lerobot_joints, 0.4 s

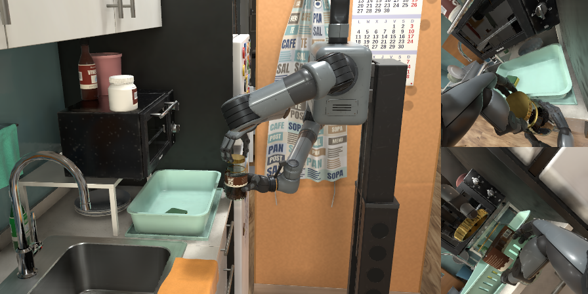R joints 0 34 -72 104 89 58 21, 388 8 72, 61 80 -1, 80 -61 0, 74, tips 15 3 124, 28 92 125, 6 94 125, -17 94 121. L joints 65 34 -92 132 38 -114 144, 387 7 188, 1 0 -100, -83 -56 0, 62, tips 18 -10 124, 27 -88 125, 6 -90 125, -16 -82 121. Torso joints 860. Camera 252 1530 689, 12 -95 -29, -99 -12 -2
{"right_j1.pos": 0.0, "right_j2.pos": 33.7, "right_j3.pos": -72.3, "right_j4.pos": 104.3, "right_j5.pos": 88.7, "right_j6.pos": 58.0, "right_j7.pos": 20.7, "right_grip.pos": 77, "right_thumb_x.pos": 15.2, "right_thumb_y.pos": 2.5, "right_thumb_z.pos": 123.7, "right_index_x.pos": 27.7, "right_index_y.pos": 92.4, "right_index_z.pos": 124.7, "right_middle_x.pos": 5.6, "right_middle_y.pos": 93.5, "right_middle_z.pos": 124.6, "right_ring_x.pos": -16.8, "right_ring_y.pos": 94.1, "right_ring_z.pos": 120.6, "left_j1.pos": 64.8, "left_j2.pos": 33.8, "left_j3.pos": -91.6, "left_j4.pos": 131.6, "left_j5.pos": 37.7, "left_j6.pos": -114.3, "left_j7.pos": 144.0, "left_grip.pos": 65, "left_thumb_x.pos": 17.5, "left_thumb_y.pos": -10.4, "left_thumb_z.pos": 123.7, "left_index_x.pos": 27.4, "left_index_y.pos": -88.4, "left_index_z.pos": 124.7, "left_middle_x.pos": 5.6, "left_middle_y.pos": -89.7, "left_middle_z.pos": 124.6, "left_ring_x.pos": -15.7, "left_ring_y.pos": -81.6, "left_ring_z.pos": 121.1, "t1.pos": 859.8}

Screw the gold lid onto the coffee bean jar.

{"right_j1.pos": -0.1, "right_j2.pos": 33.6, "right_j3.pos": -72.3, "right_j4.pos": 104.4, "right_j5.pos": 88.8, "right_j6.pos": 58.0, "right_j7.pos": 21.2, "right_grip.pos": 62, "right_thumb_x.pos": 19.3, "right_thumb_y.pos": 47.5, "right_thumb_z.pos": 116.8, "right_index_x.pos": 25.8, "right_index_y.pos": 63.7, "right_index_z.pos": 122.6, "right_middle_x.pos": 5.6, "right_middle_y.pos": 78.6, "right_middle_z.pos": 123.5, "right_ring_x.pos": -16.8, "right_ring_y.pos": 86.8, "right_ring_z.pos": 120.9, "left_j1.pos": 66.6, "left_j2.pos": 33.7, "left_j3.pos": -93.1, "left_j4.pos": 131.7, "left_j5.pos": 39.1, "left_j6.pos": -113.2, "left_j7.pos": 145.5, "left_grip.pos": 49, "left_thumb_x.pos": 22.1, "left_thumb_y.pos": -52.5, "left_thumb_z.pos": 111.8, "left_index_x.pos": 25.3, "left_index_y.pos": -60.2, "left_index_z.pos": 121.6, "left_middle_x.pos": 5.6, "left_middle_y.pos": -73.0, "left_middle_z.pos": 122.5, "left_ring_x.pos": -15.9, "left_ring_y.pos": -81.7, "left_ring_z.pos": 121.1, "t1.pos": 859.0}
